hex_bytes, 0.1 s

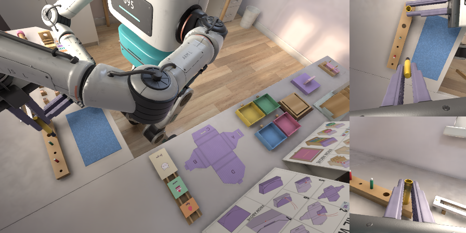R -402 602 318, -56 14 -82, -82 0 57, 16. L -298 447 223, 1 100 0, 51 0 86, 14. Base. Camera 661, 14 84 52, 99 -16 0

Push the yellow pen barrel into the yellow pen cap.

8417B67F58368007F7EC6800800800800800800EBF800800800
